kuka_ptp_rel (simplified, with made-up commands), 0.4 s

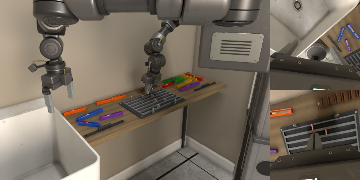R joints 68 48 -117 108 -49 -47 -3, 434 -375 61, 31 -20 -93, -55 -83 -1, 3. L joints 92 15 -112 71 -70 9 147, 608 177 225, 0 0 -100, 0 -100 0, 110. Torso joints 844. Base. Camera 100 782 597, 31 -86 -41, -94 -33 -2

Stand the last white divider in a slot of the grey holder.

R: PTP_REL {A1 -2.24, A2 -6.14, A3 1.31, A4 -0.98, A5 -4.91, A6 -2.21, A7 7.38}
R: GRIP(0.0)
L: PTP_REL {A1 0.04, A2 -0.08, A3 0.01, A4 0.01, A5 -0.07, A6 0.00, A7 0.08}
